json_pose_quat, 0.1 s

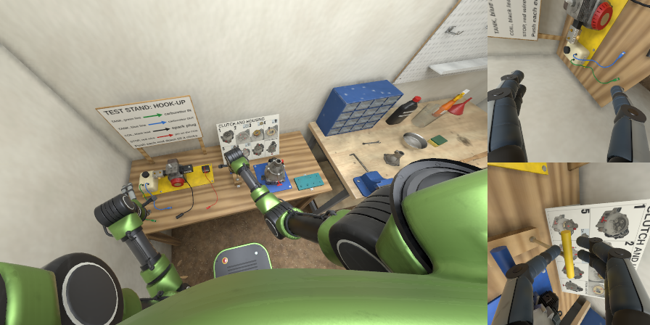R 639 -56 999, 73 1 -68, 68 1 73, 24, tips 0 -21 145, 12 20 147, -12 20 147. L 424 385 1148, 69 33 -65, -58 -28 -76, 126, tips 0 75 145, 12 -74 147, -12 -74 147. Base. Head -12 58. Camera 101 -13 1834, 52 -11 -85, -21 -98 0
{"right": {"position": [0.639, -0.056, 0.999], "rotation": [0.282, 0.643, 0.654, 0.282], "gripper": 0.024, "thumb": [0.000, -0.021, 0.145], "index": [0.012, 0.020, 0.147], "middle": [-0.012, 0.020, 0.147]}, "left": {"position": [0.424, 0.385, 1.148], "rotation": [0.356, -0.768, 0.483, -0.224], "gripper": 0.126, "thumb": [0.000, 0.075, 0.145], "index": [0.012, -0.074, 0.147], "middle": [-0.012, -0.074, 0.147]}, "base": [0.000, 0.000, 0.000], "head": [-0.208, 1.014]}

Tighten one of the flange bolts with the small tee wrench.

{"right": {"position": [0.640, -0.057, 0.998], "gripper": 0.023, "thumb": [0.000, -0.019, 0.146], "index": [0.012, 0.017, 0.147], "middle": [-0.012, 0.018, 0.147]}}
